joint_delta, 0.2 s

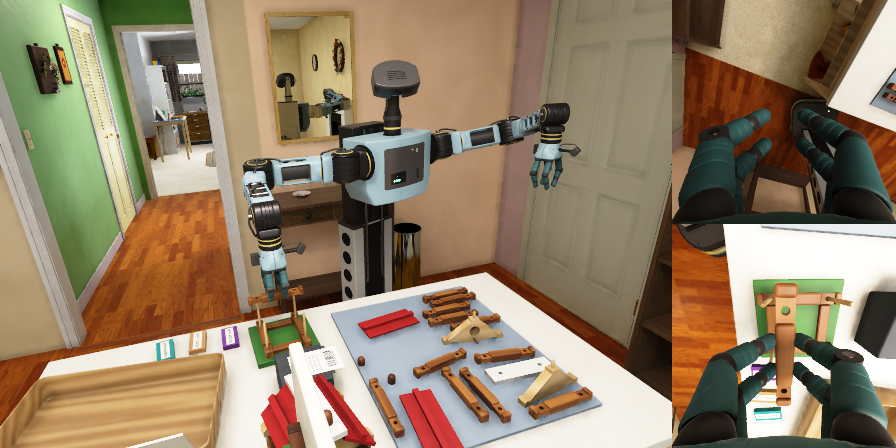R joints 89 121 -95 103 89 -84 -2, 235 -605 140, 0 0 -100, 96 -28 0, 13, tips 19 -13 130, 19 16 130, -19 15 131, -19 -14 130. L joints 102 61 -82 99 -81 107 -50, 465 294 302, 0 0 -100, 0 -100 0, 27, tips 19 22 131, 19 -22 131, -19 -22 131, -19 22 131. Torso joints 703. Base. Camera 1081 -997 674, -76 54 -36, 59 80 -5

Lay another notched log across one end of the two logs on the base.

R498520497517499504490487t500528483i500456466m500455464r500543466 L501500500500501501500499t500500500i500500500m500500500r500500500 B500500500
